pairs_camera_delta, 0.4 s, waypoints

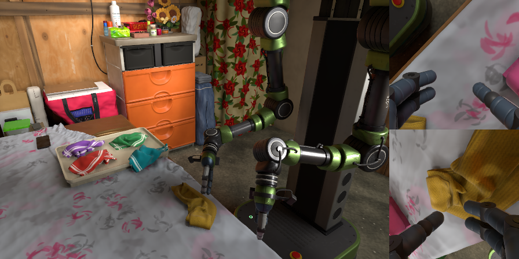R 41 236 1046, -12 96 -26, 15 28 95, 24, tips 0 -21 146, 12 20 147, -12 20 147. L 198 293 804, 0 91 41, -27 40 -87, 45, tips 0 32 146, 12 -30 146, -12 -30 147. Base. Camera 1192, 0 -91 -41

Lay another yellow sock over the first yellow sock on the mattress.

R: position x=-11 y=+15 z=-60 rotation rx=+24.2 ry=+1.3 rz=-4.6 grip=+12 thumb thumb_x=+0 thumb_y=-6 thumb_z=+0 index index_x=+0 index_y=+6 index_z=+0 middle middle_x=+0 middle_y=+6 middle_z=+0 | L: position x=+0 y=+0 z=+0 grip=+1 thumb thumb_x=+0 thumb_y=+0 thumb_z=+0 index index_x=+0 index_y=+0 index_z=+0 middle middle_x=+0 middle_y=-1 middle_z=-1 | base forward=+0 left=+0 turn_left=+0.0
